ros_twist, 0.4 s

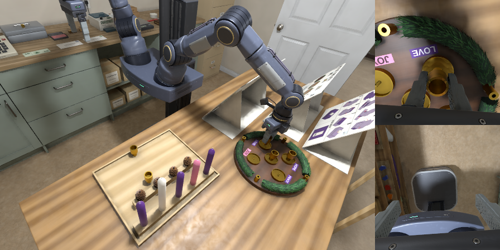R 372 -57 336, 0 0 -100, 0 -100 0, 110. L 1 718 65, 0 0 -100, -97 26 0, 28. Base. Camera 667 812 643, -55 -46 -69, -70 71 9

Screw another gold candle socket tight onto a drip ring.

right_twist: {linear: {x: 0.000, y: 0.000, z: 0.000}, angular: {x: 0.00, y: 0.00, z: 0.00}}
right_gripper: {position: 0.110}
left_twist: {linear: {x: 0.001, y: 0.000, z: -0.019}, angular: {x: 0.00, y: 0.00, z: 0.00}}
left_gripper: {position: 0.000}
cmd_vel: {linear: {x: 0.000, y: 0.000}, angular: {z: 0.000}}
